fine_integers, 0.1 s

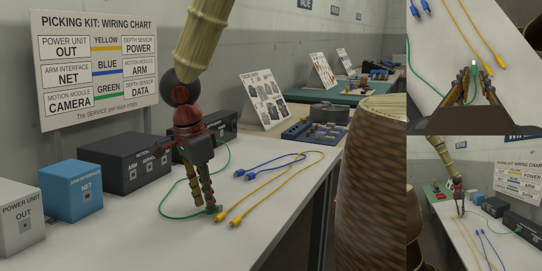R 496 -51 38, -6 -29 -95, -83 55 -11, 24. Base. Camera 95 666 405, 48 -84 -25, -87 -50 1
49641,-5106,3848,13701,-25876,3430,2444,0,0,0

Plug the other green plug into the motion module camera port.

49592,-5350,2791,13816,-25822,3455,2326,-2,-3,-1
